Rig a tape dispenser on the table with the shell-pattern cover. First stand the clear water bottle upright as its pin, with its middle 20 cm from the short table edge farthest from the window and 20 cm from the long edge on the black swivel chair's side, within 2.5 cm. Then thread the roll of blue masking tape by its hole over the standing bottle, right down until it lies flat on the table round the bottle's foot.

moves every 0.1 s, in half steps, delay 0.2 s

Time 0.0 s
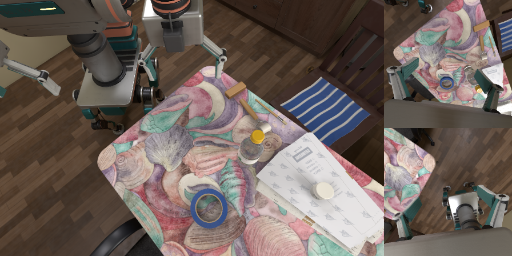C565 R386602331500600500400500503144e304546348 L489598333500600500600500497144e507532415

hold
L500500500500472500500e500500500
L500500500500428500500e500500500
L500500500500390500500e500500500
L500500500500370500500e500500500
L500500500500364500500e500500500
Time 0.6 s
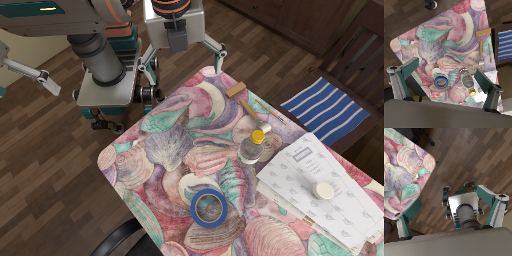C565 R386602331500600500400500503144e304546348 L489598333500600500598500521144e507532415

L500500500500364500500e500500500
L500500500500364500500e500500500
L500500500500364500500e500500500
L500500500500364500500e503502500
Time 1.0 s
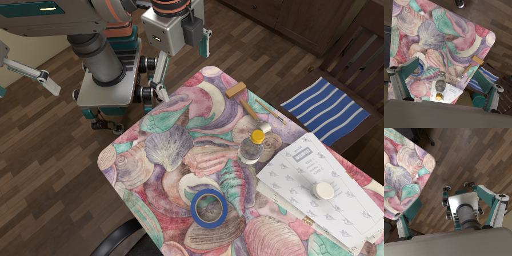C565 R386602331500600500400500503144e304546348 L489598333500600500552500585144e506532415

L500500500500364500500e503502500
L511506497494388506500e515516513
L528514495487422512500e528532532
L545524492480452519500e533542549
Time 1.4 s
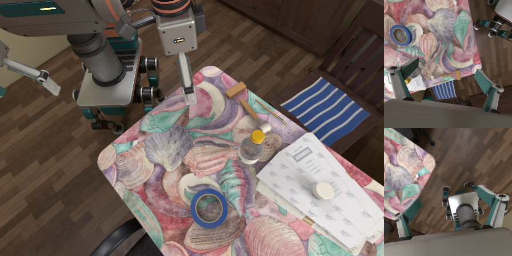C565 R386602331500600500400500503144e304546348 L489598333500600500474500596144e506532415

L554528490476466521500
L555530488473470521500
L557530487473472521500
L558530488473472521500
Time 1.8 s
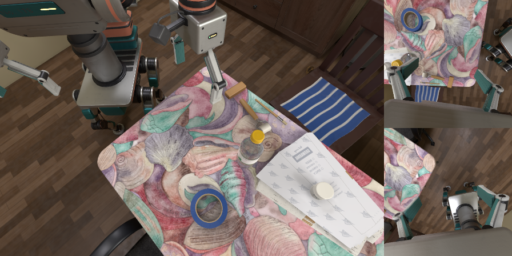C565 R386603331500600500400500503144e304546348 L497602331491599487444506583144e512538422

L558530488473472521500
L558530488473470521500
L558530488473470521500
L560530487473470521500
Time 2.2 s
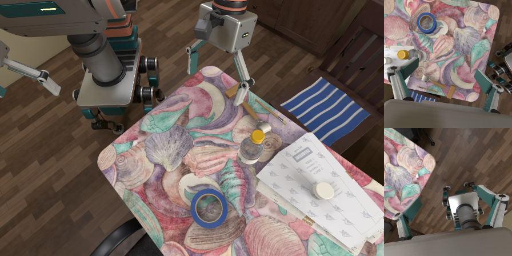C565 R386602331500600500400500503144e304546348 L507607329482593468430510570144e519551433

L560530487473470521500
L561530488471470519500
L560528490471468519500
L561528491473468521500e501540544
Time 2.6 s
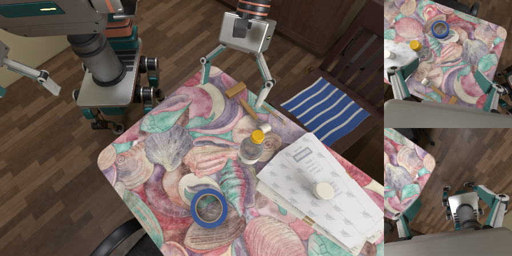C565 R386602331500600500400500503144e304546348 L517613327477583450417510555144e520560442

L560528490473470521500e504550538
L558528488473470521500e504550533
L558528488474472519500e502548528
L551524490477474517500
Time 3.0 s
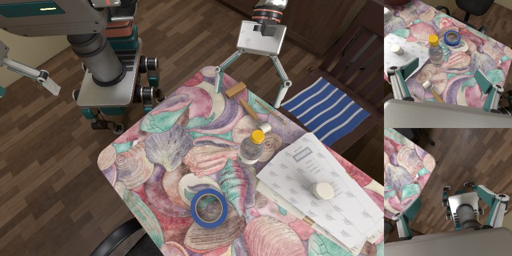C565 R386602331500600500400500503144e304546348 L528617325478571433407507537144e521567450

L541518494483480514500
L527512496489486508500
hold
hold
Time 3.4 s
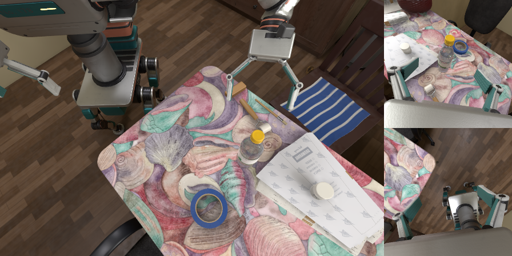C565 R386602331500600500400500503144e304546348 L536621324482559421403501523144e521574454

hold
L500504497500500500500
L493520479
L487538457
L481558437
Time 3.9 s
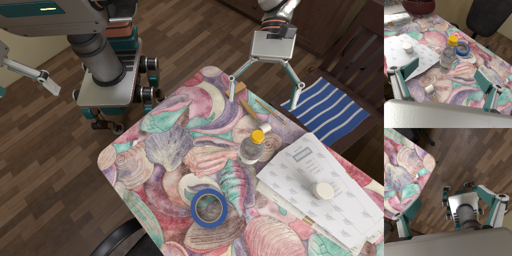C565 R386602331500600500400500503144e304546348 L537622323483558420402500521144e521575455

L479568426
L479572420
L479572420
L480564430
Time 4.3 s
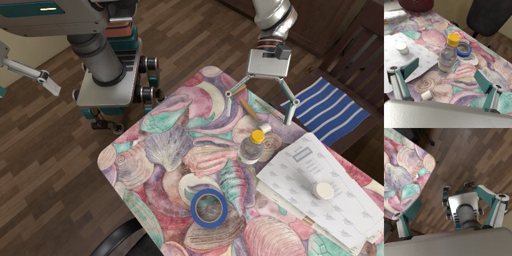C565 R386603331500600500400500503144e304546348 L534630314483558420402500521144e524577447

L484550446
L489530469
hold
L499504496
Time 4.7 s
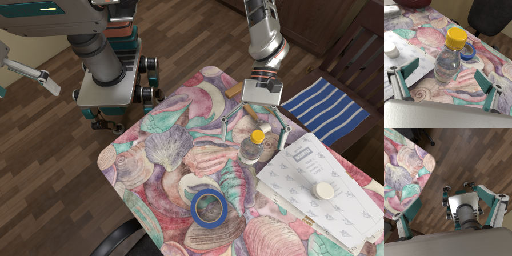C565 R386603331500600500400500503144e304546348 L531642302483558420402500521144e528582434

hold
hold
hold
L500500500500500500460
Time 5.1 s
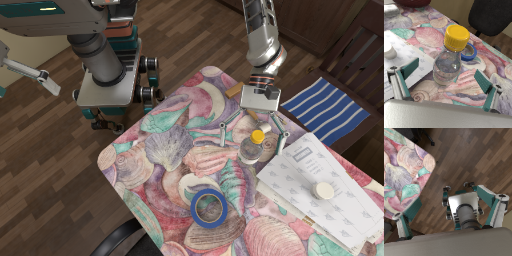C565 R386602331500600500400500503144e304546348 L530643300483558420402500521144e528582432

L500500500500500500460
L500500500500500500460
L500500500500500500460
L500500500500500500460
L500500500500500500460
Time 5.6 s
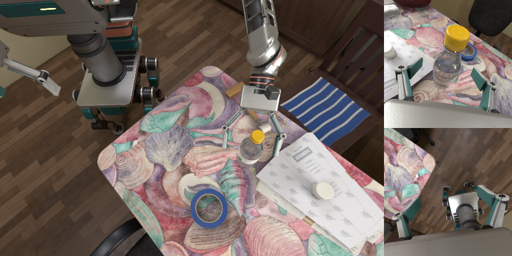C565 R386602331500600500400500503144e304546348 L530644300483558420402500521117e528582432

L500500500500500500470
hold
hold
hold
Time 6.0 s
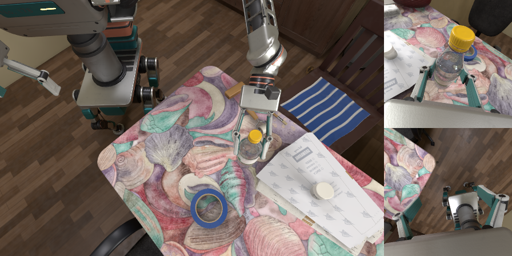C565 R386602331500600500400500503144e304546348 L531643300483557420402500521061e528582432

L500490500500500500494
L500470500
L500450500
L500434500e497490514
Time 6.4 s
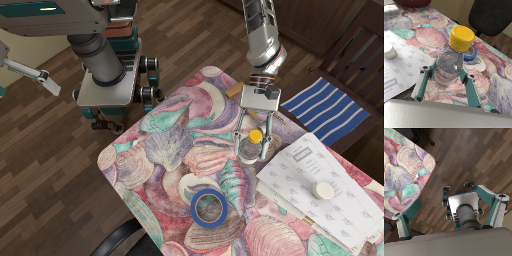C565 R386603331500600500400500503144e304546348 L530643300483558420402500521060e528582432

L500444503
L500464500
hold
hold
